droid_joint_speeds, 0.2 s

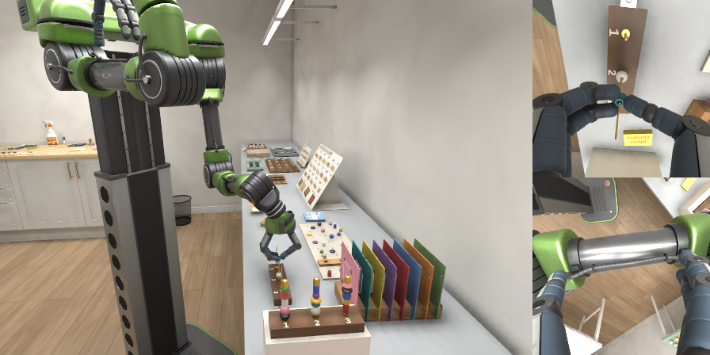R joints -2 78 129 -2 113 1, 267 -212 1560, 0 0 -100, 100 0 0, 126, tips 0 -75 146, 12 74 147, -12 74 147. L joints -26 6 97 -34 -85 -114, 518 71 953, 2 -6 -100, 74 67 -3, 4, tips 0 11 129, 12 -10 131, -12 -10 131. Torso joints 762. Base. Camera 983 -590 1437, -59 76 -27, 79 61 -1

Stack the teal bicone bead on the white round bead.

[0.00, 0.00, 0.00, 0.00, 0.00, 0.00, 0.00, 0.000, 0.000, 0.000, 0.000, 0.000, 0.000, 0.000, 0.000, 0.000, 0.00, -0.02, -0.29, -0.02, 0.26, 0.18, 1.00, 0.000, 0.000, 0.000, 0.000, 0.000, 0.000, 0.000, 0.000, 0.000, 0.000, 0.000, 0.000, 0.00]
